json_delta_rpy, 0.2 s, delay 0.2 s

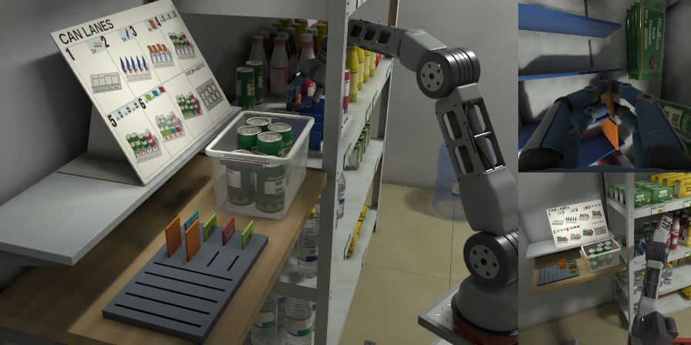R 291 -670 74, 40 -32 -86, 38 -79 47, 0, tips 19 -3 144, 18 11 148, -18 12 148, -18 -2 143. Base. Camera 1387 407 600, -59 -68 -44, -75 66 -1

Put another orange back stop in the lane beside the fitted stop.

{"arm": {"position": {"x": 4.1, "y": -1.0, "z": -0.4}, "rotation": {"roll": -0.4, "pitch": -0.4, "yaw": -0.5}}}
